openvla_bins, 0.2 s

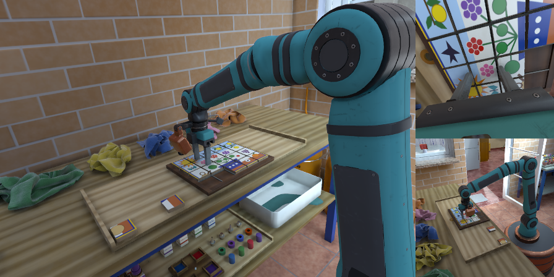R -20 77 917, 9 93 37, 62 24 -75, 58. Camera 457, -9 -93 -37

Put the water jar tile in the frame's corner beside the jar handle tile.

123 123 120 128 128 128 135
